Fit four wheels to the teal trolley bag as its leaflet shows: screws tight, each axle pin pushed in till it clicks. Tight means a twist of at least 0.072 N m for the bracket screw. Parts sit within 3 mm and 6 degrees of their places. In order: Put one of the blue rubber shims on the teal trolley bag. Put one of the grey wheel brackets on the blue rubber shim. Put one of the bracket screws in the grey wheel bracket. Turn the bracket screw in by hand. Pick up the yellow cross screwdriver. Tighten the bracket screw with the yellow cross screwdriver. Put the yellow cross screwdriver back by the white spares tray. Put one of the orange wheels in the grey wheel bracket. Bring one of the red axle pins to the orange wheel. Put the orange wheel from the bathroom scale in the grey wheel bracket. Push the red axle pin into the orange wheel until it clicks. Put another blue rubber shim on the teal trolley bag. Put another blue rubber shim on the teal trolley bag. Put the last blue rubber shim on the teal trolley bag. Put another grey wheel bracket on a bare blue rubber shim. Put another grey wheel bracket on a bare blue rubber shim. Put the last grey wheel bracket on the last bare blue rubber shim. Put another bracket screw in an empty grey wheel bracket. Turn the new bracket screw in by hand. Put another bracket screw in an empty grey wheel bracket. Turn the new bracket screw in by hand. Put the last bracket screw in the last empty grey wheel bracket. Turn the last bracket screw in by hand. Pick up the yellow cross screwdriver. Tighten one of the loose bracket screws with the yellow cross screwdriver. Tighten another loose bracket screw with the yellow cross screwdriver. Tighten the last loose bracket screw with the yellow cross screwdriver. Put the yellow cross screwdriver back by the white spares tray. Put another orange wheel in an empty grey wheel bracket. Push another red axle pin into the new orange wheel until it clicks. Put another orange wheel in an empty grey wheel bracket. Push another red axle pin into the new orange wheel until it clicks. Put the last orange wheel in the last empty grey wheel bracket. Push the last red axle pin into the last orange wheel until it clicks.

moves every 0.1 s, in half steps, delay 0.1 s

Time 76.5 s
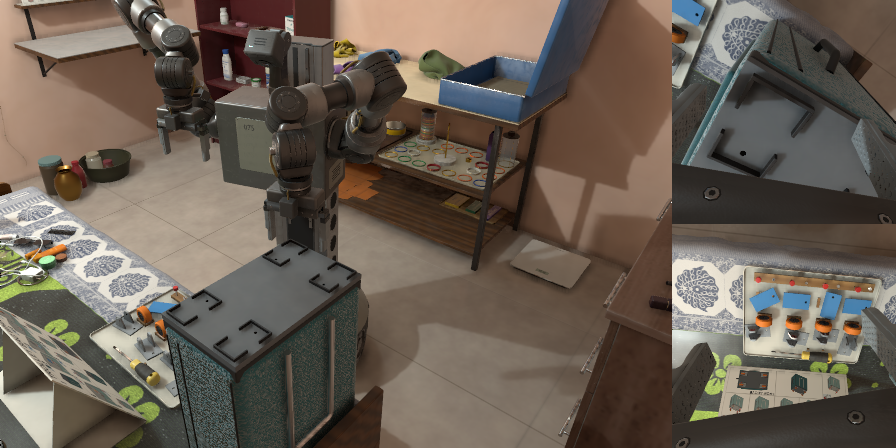C531 R400644569500600500593500464110e364561627 L477658487500600500593500464110e520584535

hold
R500496500 L500496500
R500490500e500490500 L500490500e500490500
R500478500e500478500 L500478500e500478500
R500468500e498466499 L500468500e501466498
R500458500e500458500 L500458500e500458500
R500450500e501454503 L499450502e499454502
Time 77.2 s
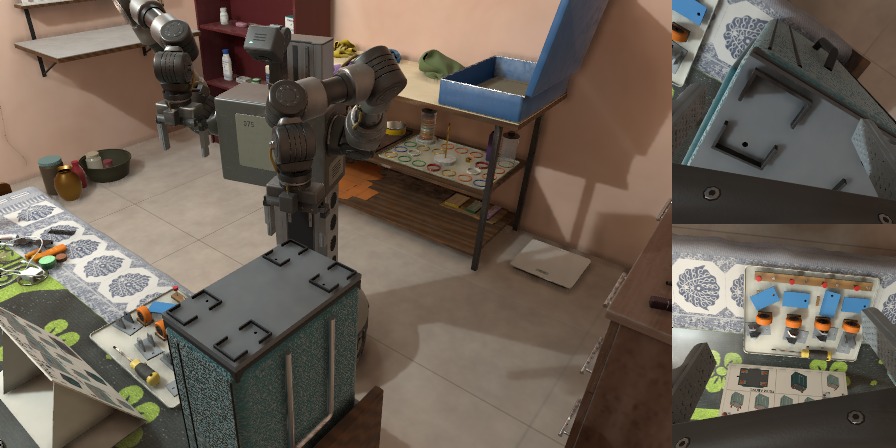C531 R400638569500600500593500464110e364555627 L477652487500600500593500464110e519578535

R500444500e502452505 L499444502e498450504
R501446503e503452504 L500446500e498452504
R499452502e502454501 L500452500e499454502
R500456500e500456500 L500456500e500456500
R500456500e500456500 L500456500e500456500
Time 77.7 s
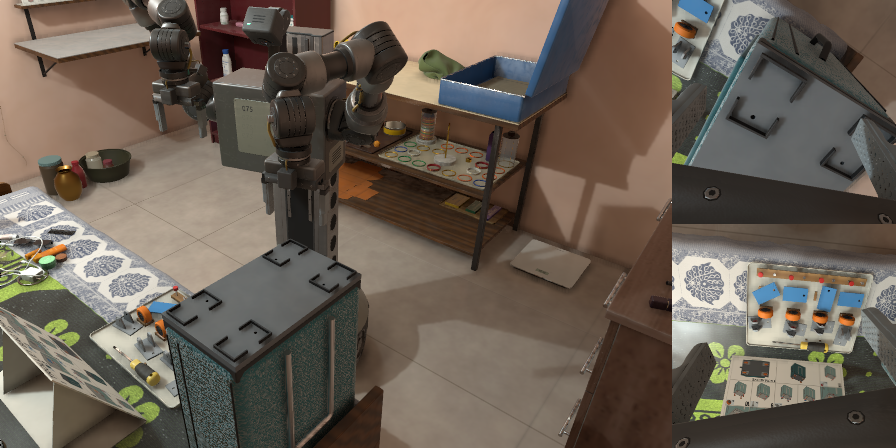C531 R400625569500600500593500464110e364543628 L477639487500600500593500464110e519566535

R500458500e499456497 L500456500e500456500
R500456500e500456500 L502456501e500456500
R500458500e500456500 L500458500e500456500
R500456500e500456500 L500456500e500456500
R500458500e498456499 L500456500e501456498
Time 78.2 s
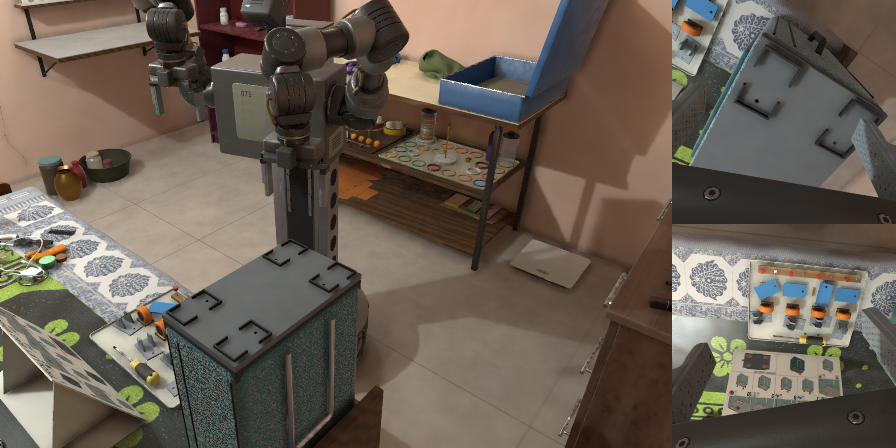C531 R400614569500600500593500464110e364532628 L477628487500600500593500464110e519555535

R500456500e498456499 L500454500e501456498
R500454500e500456500 L500456500e500456500
R500454500e500456500 L500456500e500456500
R500456500e500456500 L500458500e500456500
R499456502e500456500 L500456500e500456500
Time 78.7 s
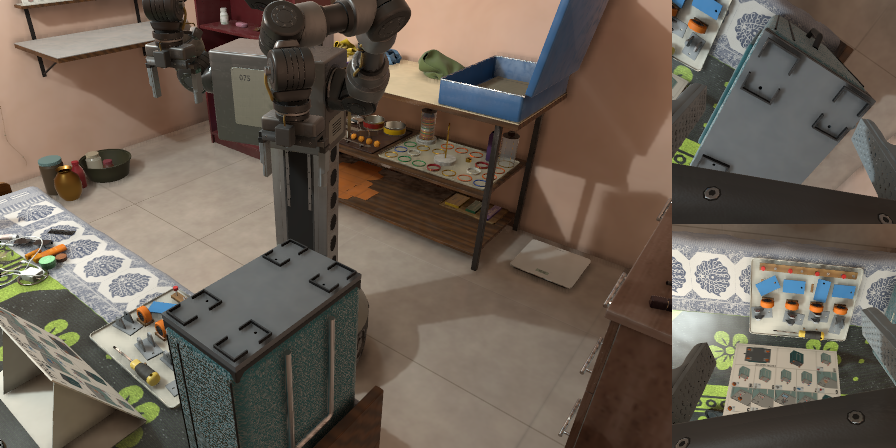C531 R400604569500600500593500464110e364521628 L477617487500600500593500464110e519543535

R500456500e500456500 L500456500e500456500
R500456500e500456500 L500454500e500456500
R500456500e500456500 L500456500e500456500
R499460502e498456499 L500458500e503458499
R500466500e497458496 L499464502e505460496
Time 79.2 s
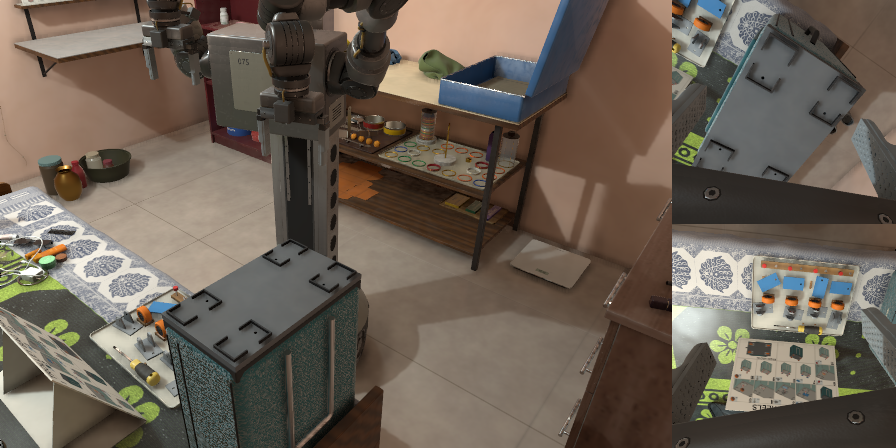C531 R400592569500600500593500464110e364510628 L477605487500600500593500464110e519532535

R500474500e497464494 L500474500e505466496
R500484500e497480496 L500486500e504480497
hold
hold
hold
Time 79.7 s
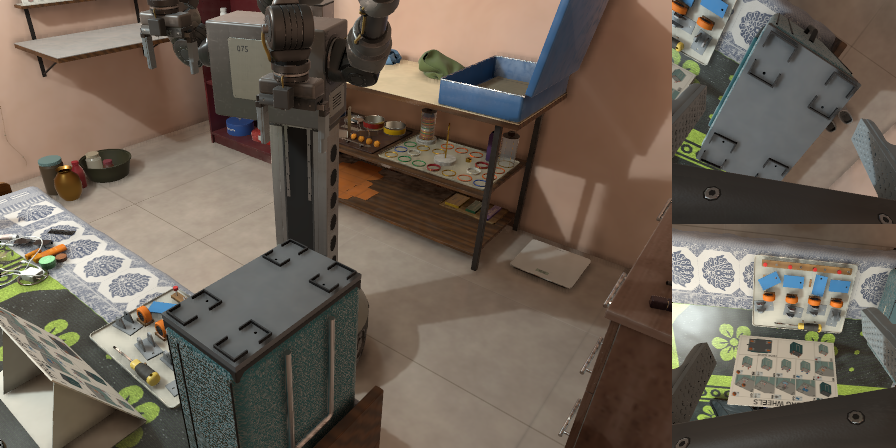C531 R400588569500600500593500464110e364505627 L477602487500600500593500464110e520528534

B500500505
R502500501 B500500514
L502500501 B500500524
L504500500 B500500534
B500500543
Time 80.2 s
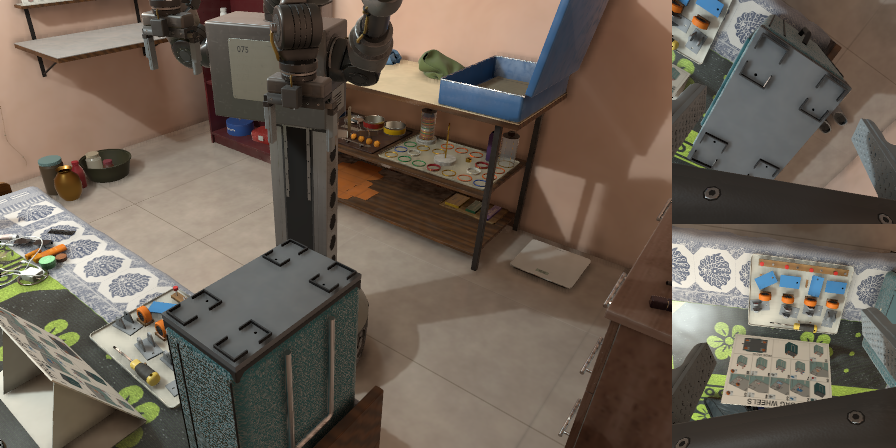C531 R404588566500600500595500470110e365505621 L486602489500600500595500470110e526528538

R503498499 L504498500 B500500552
B500500558
B500500566
L502500501 B500500572
B500500577
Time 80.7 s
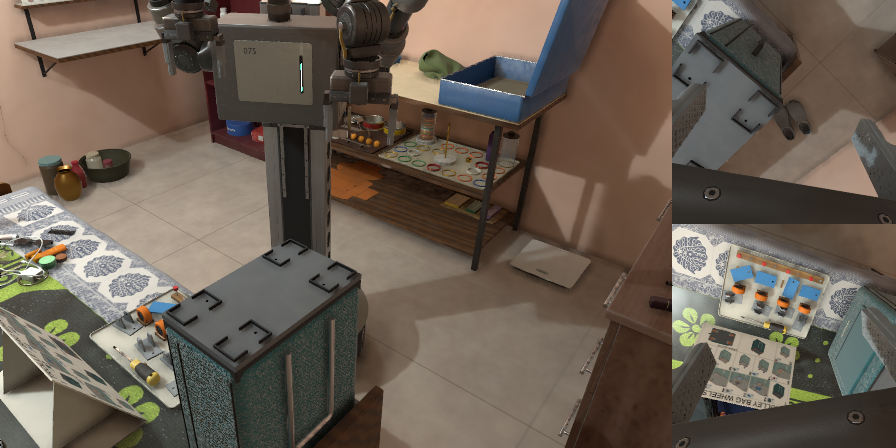C531 R423588555500600500600500492110e373505600 L521602498500600500600500492110e548528556

B500500579
B500500581
L499498502 B500500585
B500500584
R502500501 B500500582
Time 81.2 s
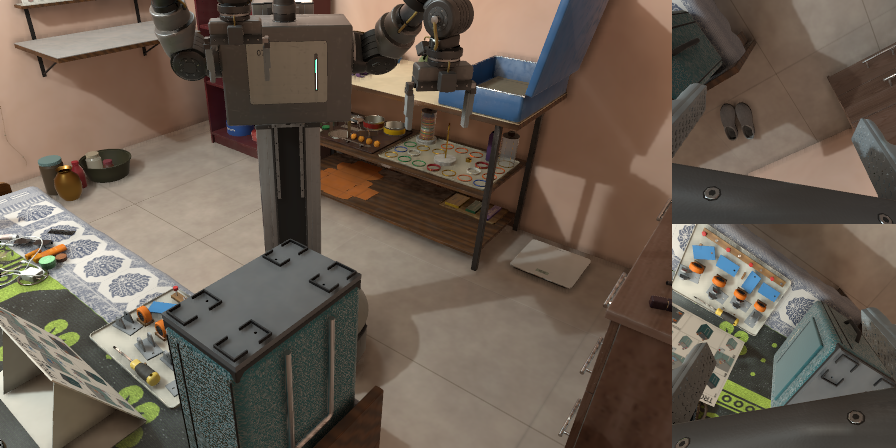C531 R452588548500600500598500522110e390505576 L562602523500600500598500522110e571528586

B500500579
B500500576
B500500569
B500500565
B500500558
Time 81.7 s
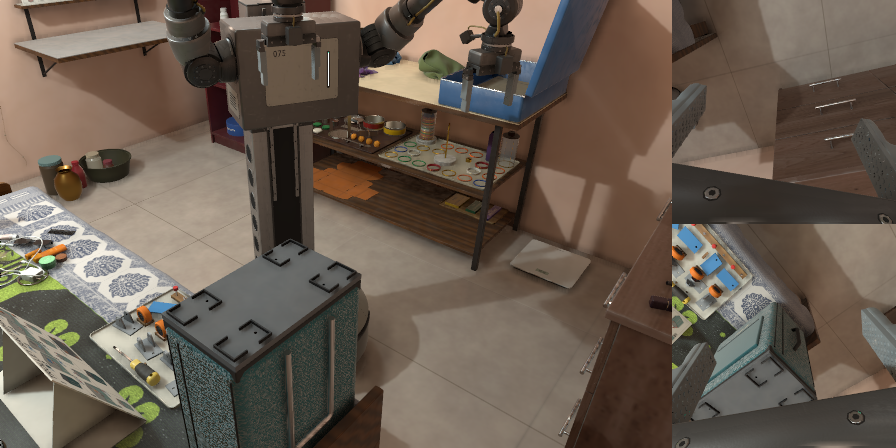C531 R476588549500600500589500545110e411505560 L588602552500600500589500545110e583528618

L498500499 B500500550
B500500540
R496500498 B500500532
B500500521
L496498498 B500500512
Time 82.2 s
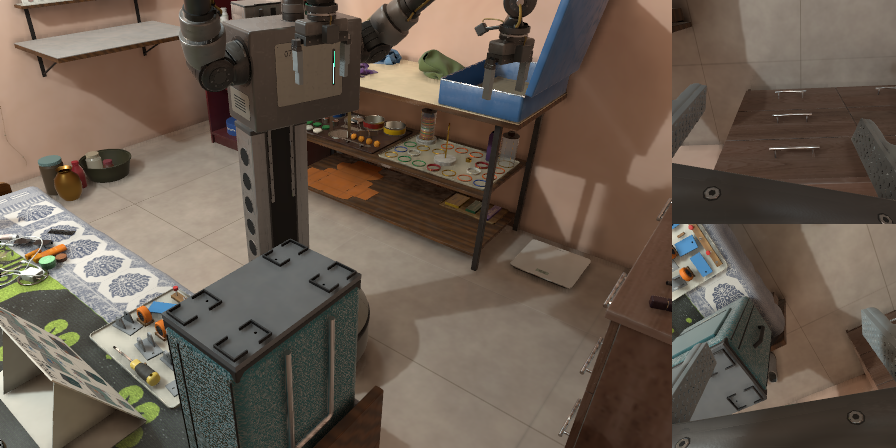C531 R490588553500600500581500558110e423505554 L601602573500600500581500558110e585528635

R496498498 L497500496 B503500504
B511500500
R499500497 B522500499
B534500499
B545500500
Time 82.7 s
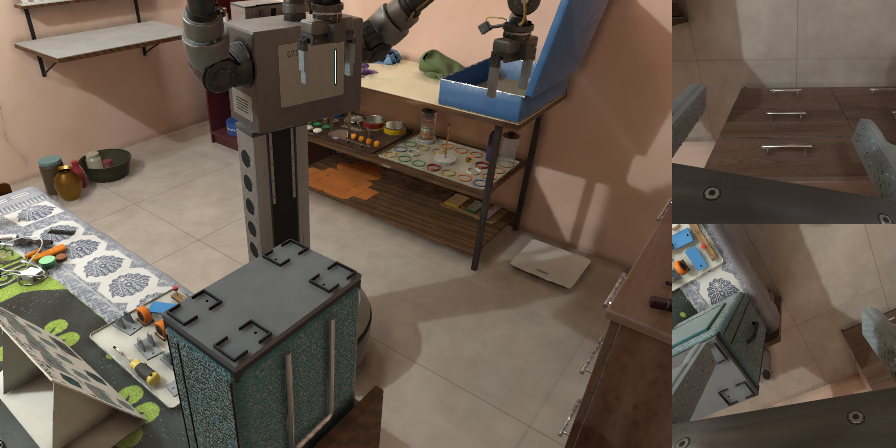C531 R495588547500600499580500559110e428505547 L606601568501600500580500559110e590528629

L506504494 B554500500
B560500500
B566500500
B567500500
B567500500
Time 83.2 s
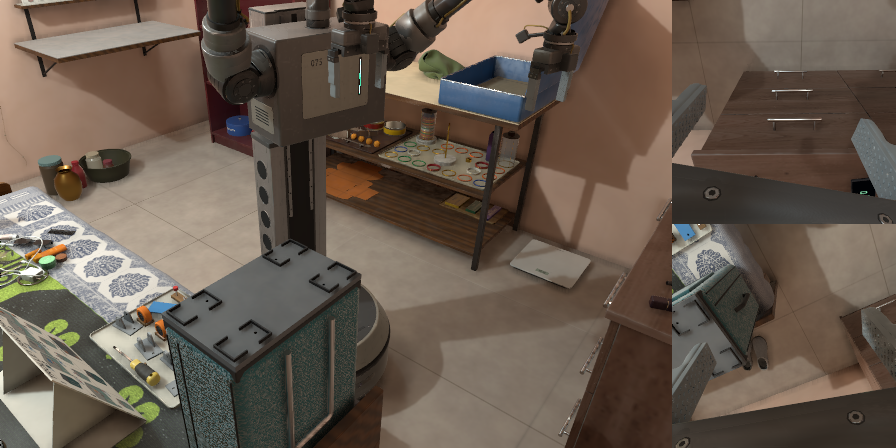C531 R515588521500600500580500559110e447505521 L626602542500600500580500559110e609528603

B565500500
B559500500
B554500500
B545500500
B534500500
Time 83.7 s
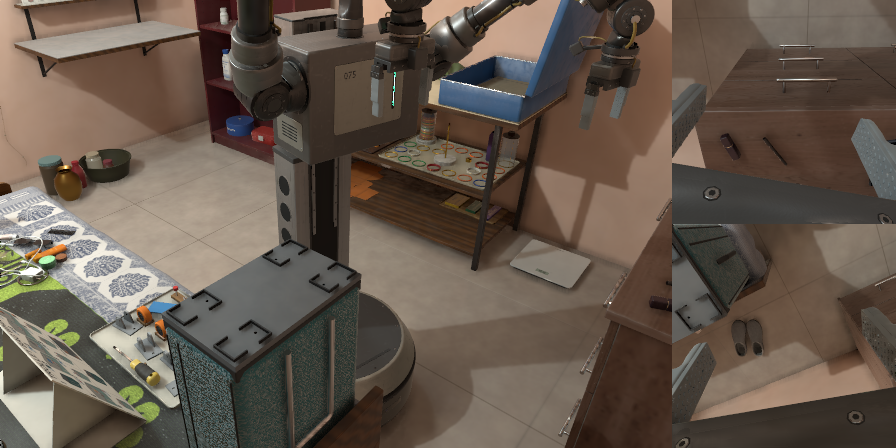C531 R533588496500600500580500559110e465505497 L644602517500600500580500559110e627528579

B522500500
hold
B502500494
B499500481
L496498500 B500500465
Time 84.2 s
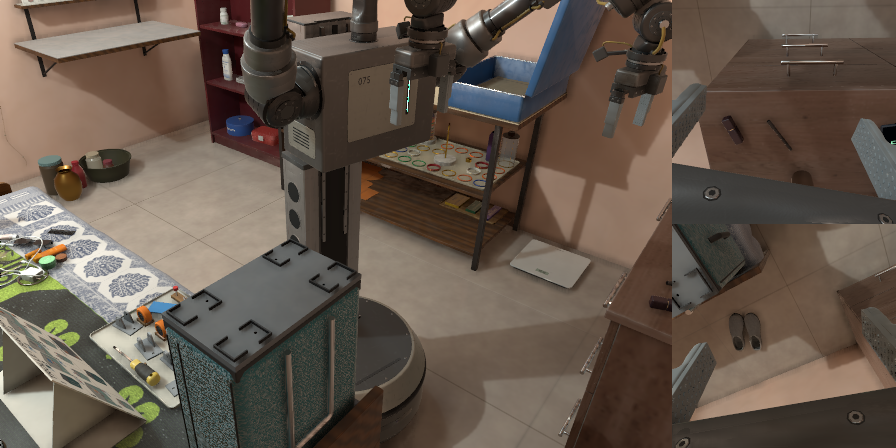C531 R534588492500600500582500558110e467505493 L646601511500600500582500558110e630528572

R498502495 L498502492 B500500452
R497502494 B500500441
L497500496 B500500433
B500500427
B499500426
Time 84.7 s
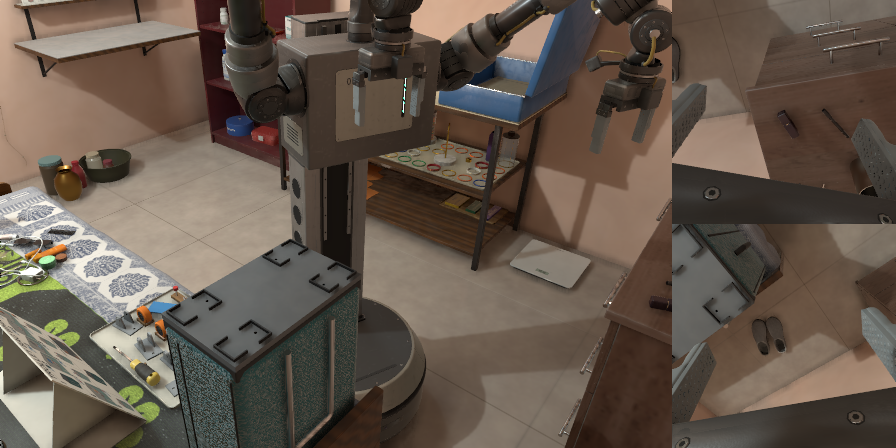C531 R516588487500600500591500541110e448505504 L629602484500600500591500541110e624528545

B499500426
B500500430
B501500438
B500500449
B500500461
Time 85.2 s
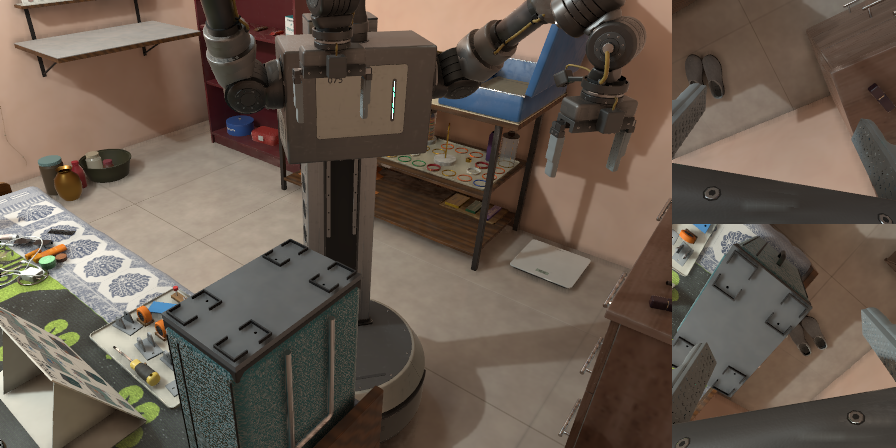C531 R490588488500600500599500515110e430505520 L598602455500600500599500515110e611528517

B500500476
L505498503
R504500500 L506500501
hold
R503500499
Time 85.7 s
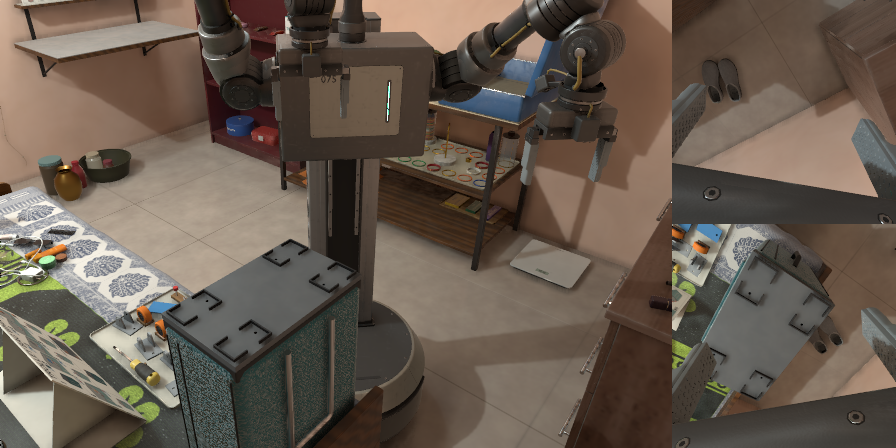C531 R486588489500600500599500511110e428505523 L593602451500600500599500511110e609528513

hold
hold
hold
hold
R484516500507510499460e473518470
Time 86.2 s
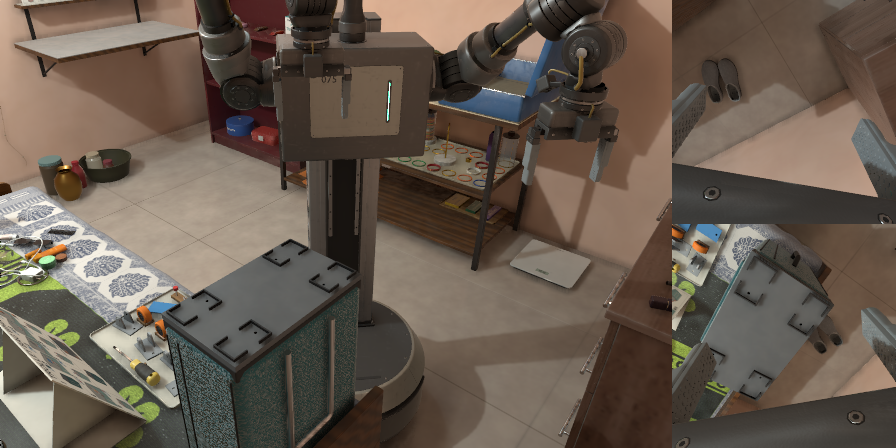C531 R486588489500600500599500511110e428505523 L593602452500600500599500511110e609528513

R463534501515520497460e446540439
R445552500521528495460e429556425
R439560499522530496460
R439564504523532499473
R443564505524534502500
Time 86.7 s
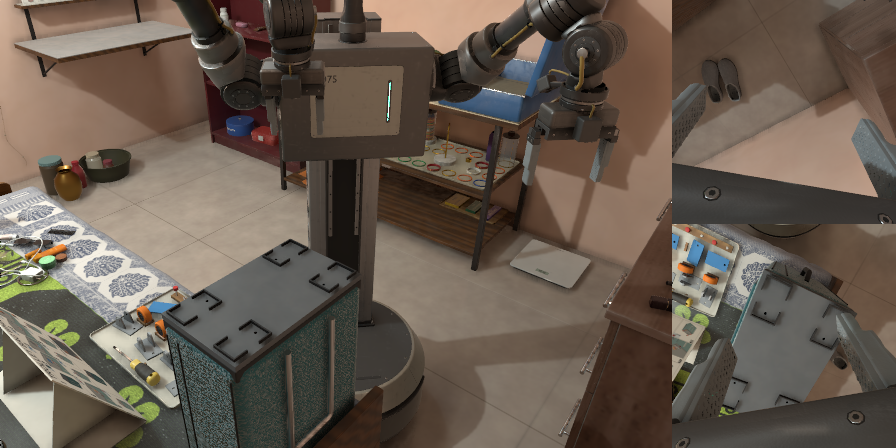C531 R474600489504599516599497488056e413517509 L592602451500600500599500511110e609528513

R443566508523534503500
R441570505523534503500
R438574505522536505500
R438576505520536506500e441572466
R438578510519536508500e439584465
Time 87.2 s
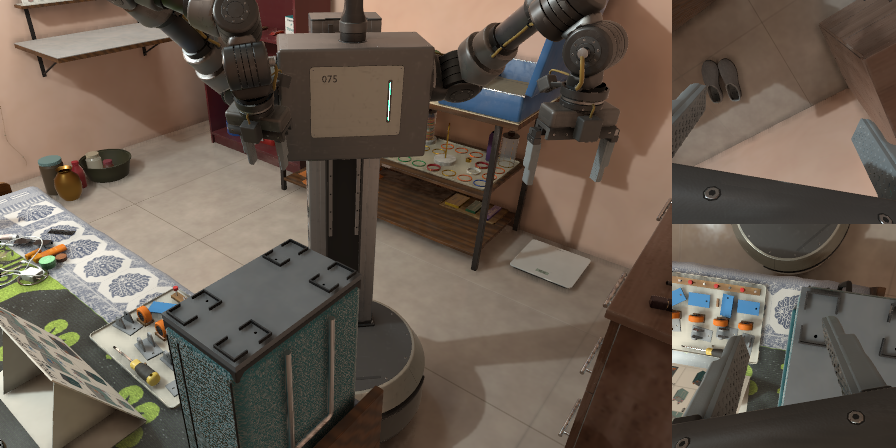C531 R461616490508594532592505461056e398532500 L593602451500600500599500511110e609528513

R441578509517534511500e442586469
R442580510516534513500e448588474
R441584512516536513500e449588481
R443586513513536514500
R444588515512536516500e458576493
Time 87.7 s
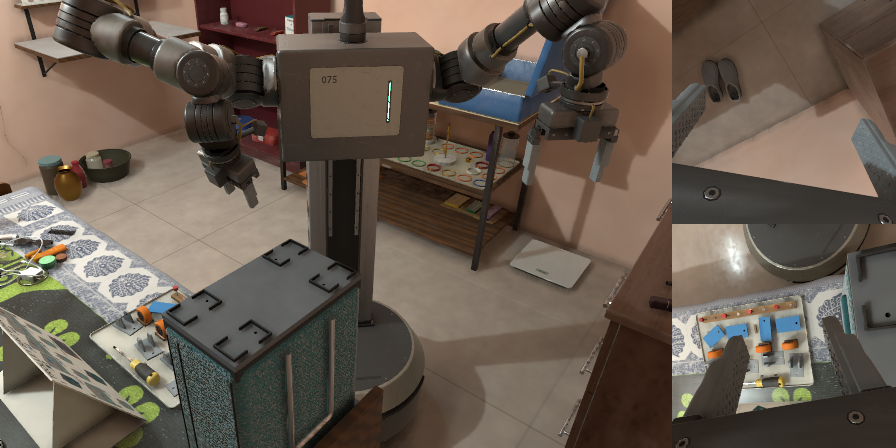C531 R446637493512590543575520437056e384554494 L593602451500600500599500511110e609528513

R449588515509536516500e461580497
R449592518508536518500
R452596517506536519500
R456598519503536520500e472572505
R462598520500536521500e473578508
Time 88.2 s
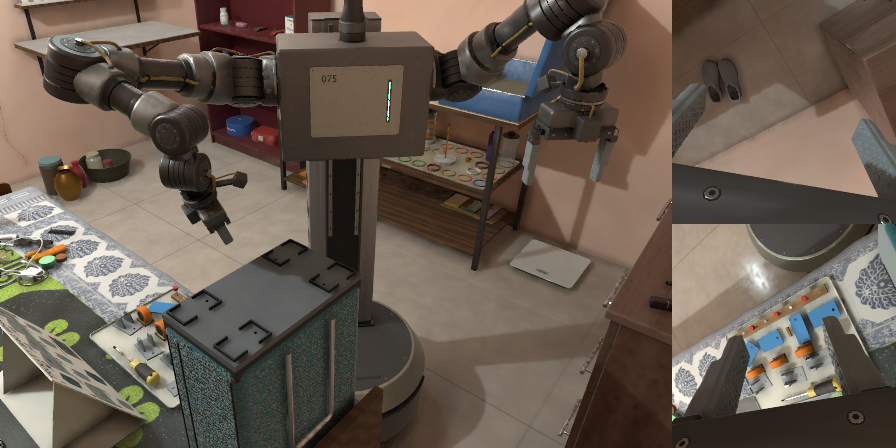C531 R432663497513588546544536418056e376573494 L593602452500600500599500511110e609528513

R467600523500536521500
R473600524499536520500e476578510
R476600523496536520500
R483600523492536519500
R488600523490536519500e492572511
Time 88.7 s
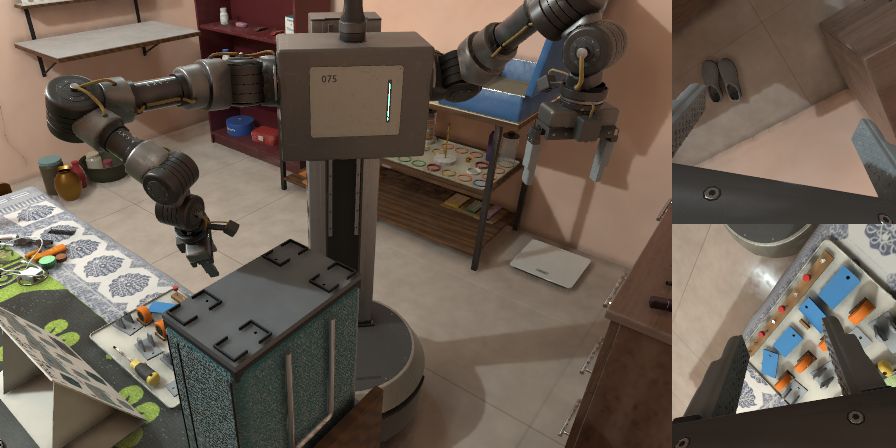C531 R426686503511590542513540409056e371591496 L593602452500600500599500511110e609528513

R491600520488536518500
R495600518488536518500
R499598515487536516500
R501594514485536515500
R501592510481534515500
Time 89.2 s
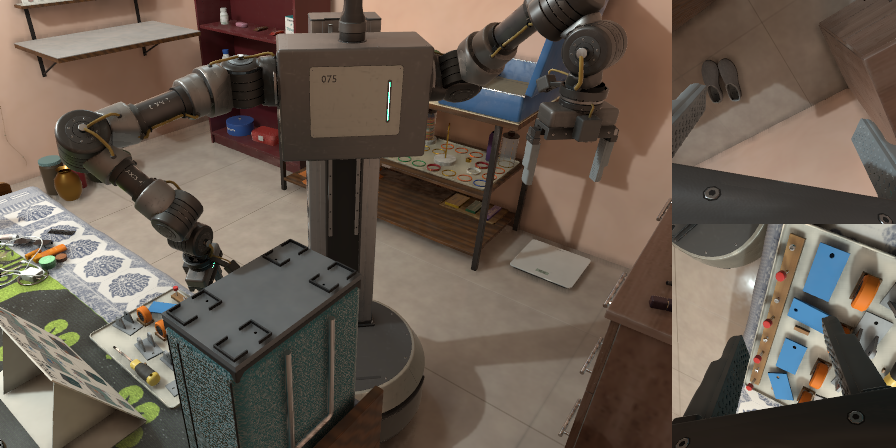C531 R424714508507596529475530408056e372609497 L593602451500600500599500511110e609528513

R502592508479534514500
R503590504480534512500
R501588503478534511500e516560509
R503582499479530509500
R501572498480528507500
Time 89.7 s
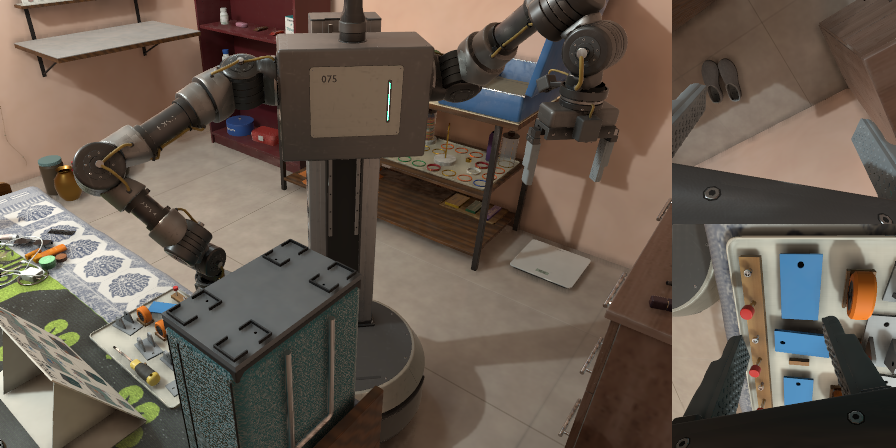C531 R425737509502599510447510416056e377624499 L593602452500600500599500511110e609528513

R499558497481522506500
R498544499485518503500
R501524498490510501500
R501510498
hold
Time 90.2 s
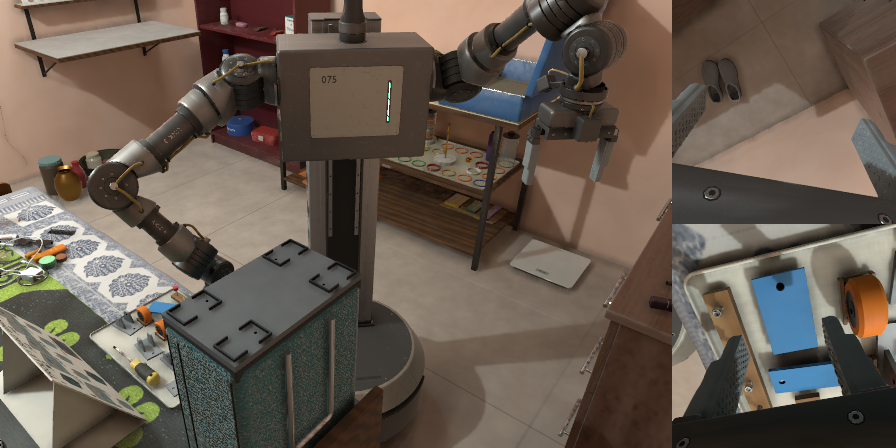C531 R425746508500600500436500423056e378632502 L593602452500600500599500511110e609528513

hold
hold
R497518501
R495538502
R495548502
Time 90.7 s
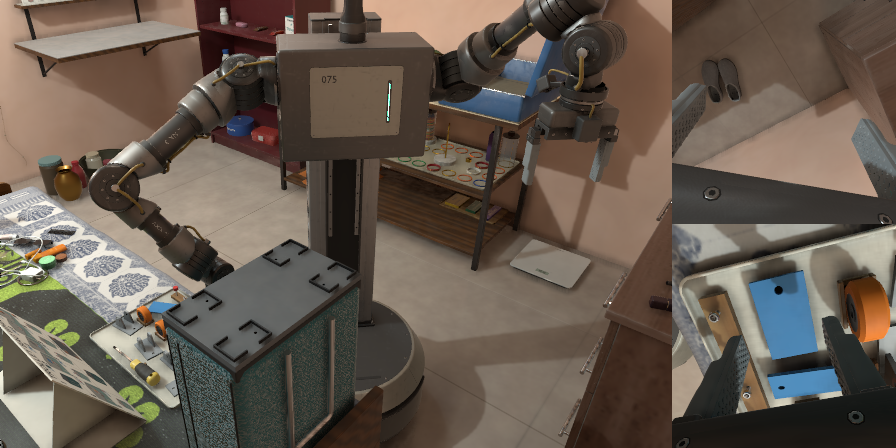C531 R424750509500600500436500423056e379634502 L593602452500600500599500511110e609528513

R497544501
R500534500
R500524500
hold
hold
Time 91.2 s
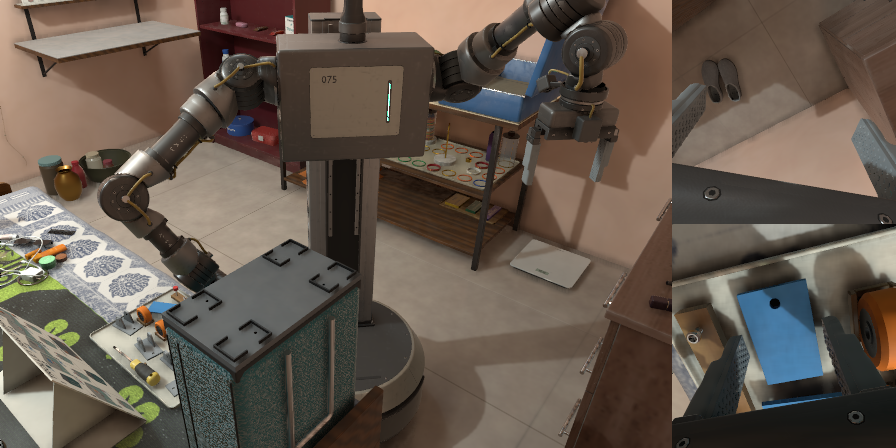C531 R424758509500600500436500423056e382639503 L593602452500600500599500511110e609528513

hold
R500500500500500500460
R500500500500500500460
R500500500500500500460
R499500502500500500460
R499496502500500500490
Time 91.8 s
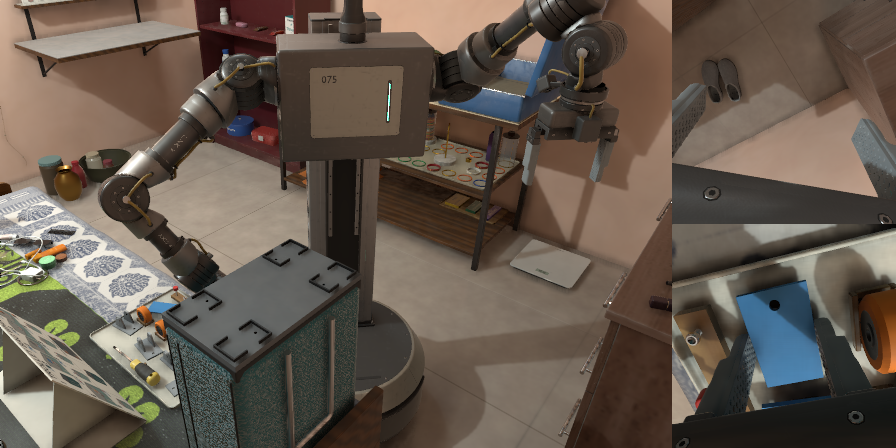C531 R424758509500600500436500423045e382639503 L593602452500600500599500511110e609528513

R500476500500500500490
R500452500501502498490
R500434500507510495500e472450494
R498424504514518491500
R495408502520524488500
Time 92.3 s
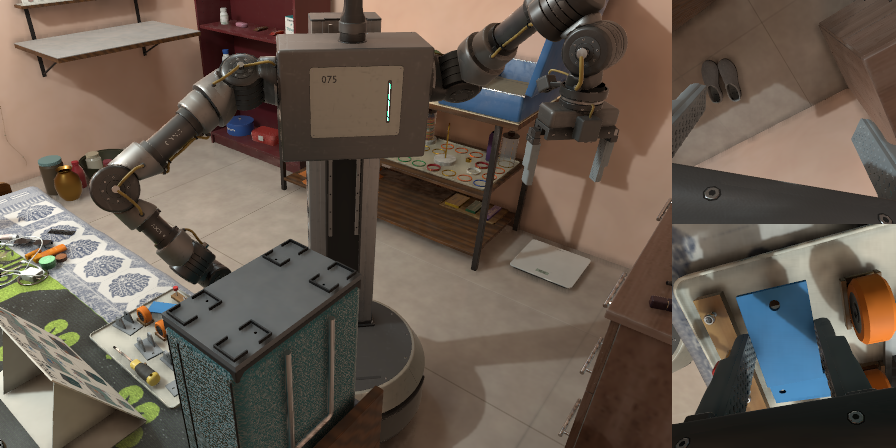C531 R424743509505600505430507429045e376630503 L593602452500600500599500511110e609528513

R493398501525528488500
R488390498524530490500
R488388496524530493500
R488386493524530493500
R488384489523532494500e467428523
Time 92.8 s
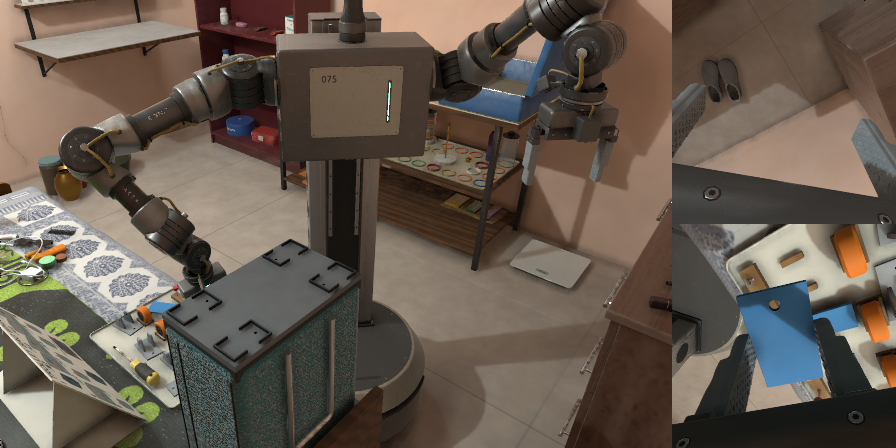C531 R421715508516596522416525452045e365612508 L593602452500600500599500511110e609528513

R490384485522532498500e473432522
R493384483521532500500e478438520
R499386481518530501500
R503386477517530502500
R511388472516530504500
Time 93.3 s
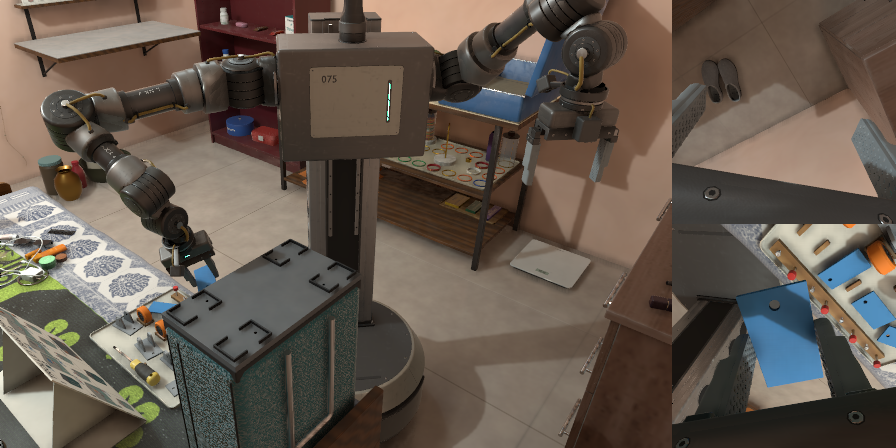C531 R420690504523593529407530477045e359597514 L593602452500600500599500511110e609528513

R520388467515530506500
R532394462512528507500
R541400458510528507500e523446465
R554408454509530509500e535430451
R563416450506530510500e545424445
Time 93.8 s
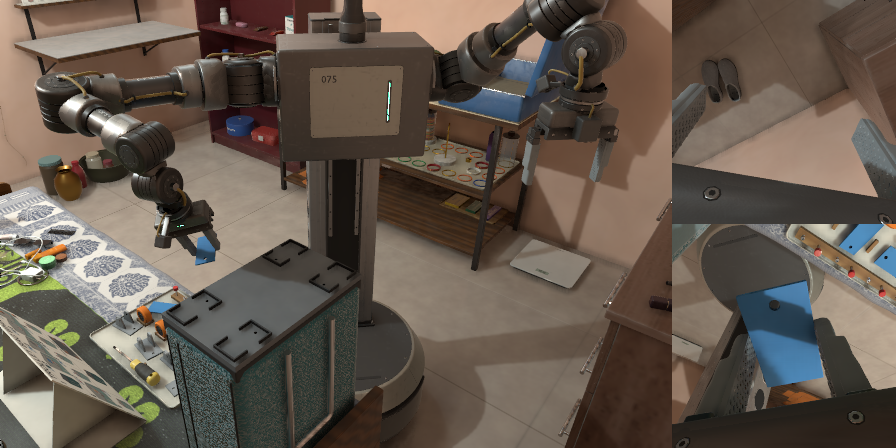C531 R429662493525592531403524507045e363584508 L593602452500600500599500511110e609528513

R576430448503530511500
R584440445501530512500
R592456447500530513500
R596466447497530514500
R600478449494530515500
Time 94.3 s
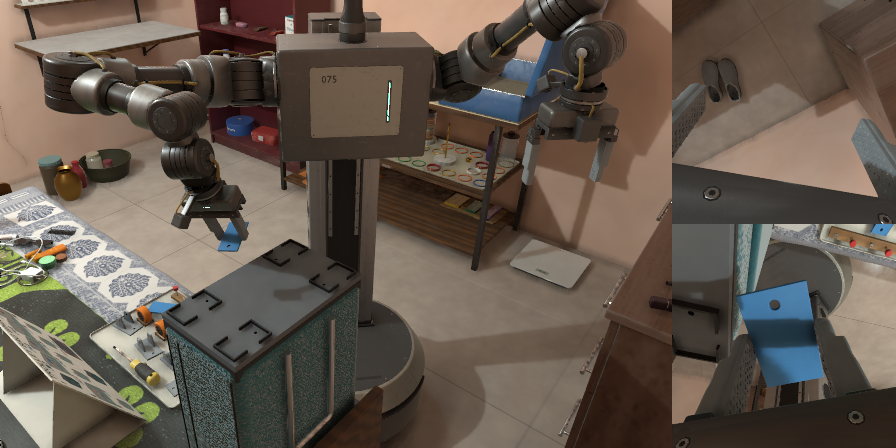C531 R451649479522594525406513532045e379572491 L593602451500600500599500511110e609528513

R603486448491530513500e600470433
R603496451488530514500
R603502451485530515500
R604510454484532517500
R604514454483532516500
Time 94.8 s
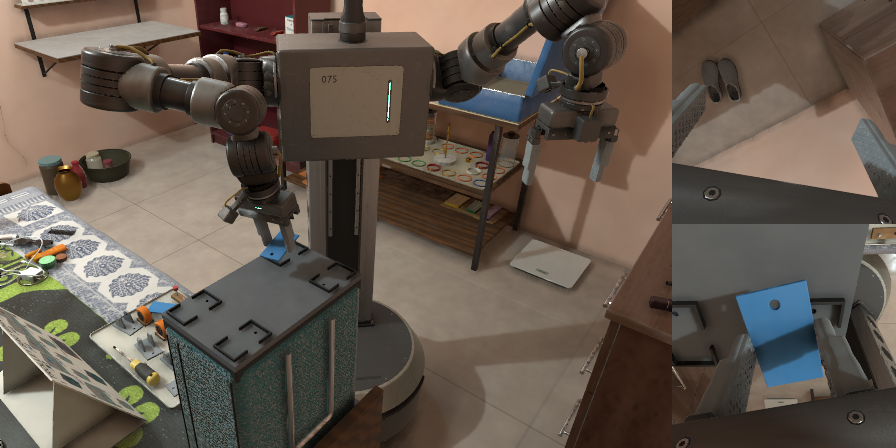C531 R478649467513599510417505555045e407566474 L593602452500600500599500511110e609528513

R601520456483526511500
R594522460485518508500
R577524471491510504500e592506481
R557522478
R532516488
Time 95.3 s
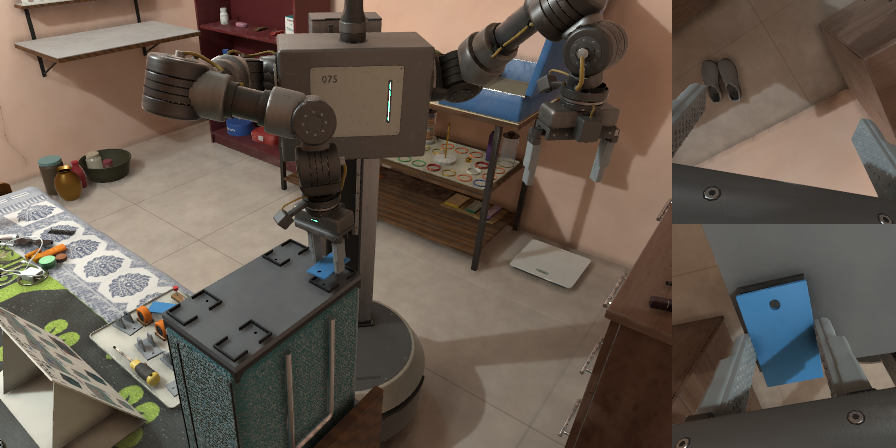C531 R497654460508600501423506564045e433567467 L593602452500600500599500511110e609528513

hold
hold
hold
hold
R495506509497500496500
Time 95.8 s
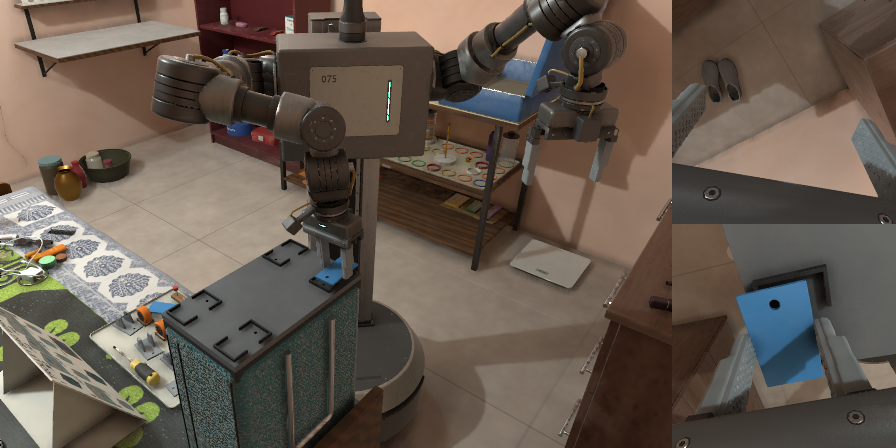C531 R498655459509600500423507564045e434568467 L593602452500600500599500511110e609528513

R491514516496500495500
R491518516496500495500
R494514506
R496508500
R495504497
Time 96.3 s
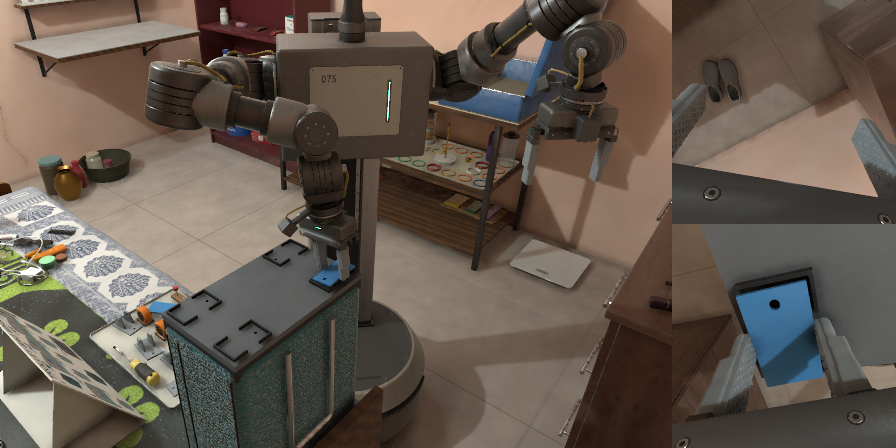C531 R496658461511599498424510564045e431571467 L593602452500600500599500511110e609528513

R496504500495500504500
R495504502493500510500
R495506502496500512500e536486501
R497506501504500514500
R499508502509500514500e538482502
